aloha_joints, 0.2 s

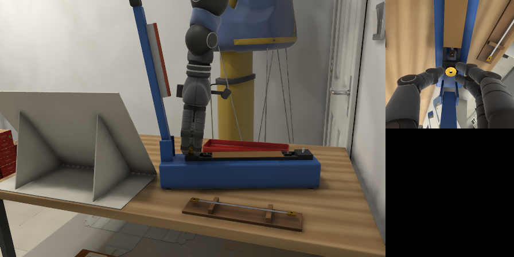R joints 30 104 -78 86 -49 10 137, 254 -1003 108, -10 -7 -99, 53 -85 0, 24, tips 0 -24 177, 15 23 178, -15 23 178. Torso joints 910. Base. Camera 694 -1597 356, -57 78 -27, 81 58 -4
[0.531, 1.816, -1.366, 1.500, -0.850, 0.167, 2.389, 0.16, 0.000, -0.024, 0.177, 0.015, 0.023, 0.178, -0.015, 0.023, 0.178, 0.910, 0.000, 0.000, 0.000]

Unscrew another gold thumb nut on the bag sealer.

[0.562, 1.798, -1.370, 1.463, -0.905, 0.201, 2.654, 0.10, 0.000, -0.019, 0.177, 0.015, 0.019, 0.178, -0.015, 0.018, 0.178, 0.910, 0.000, 0.000, 0.000]
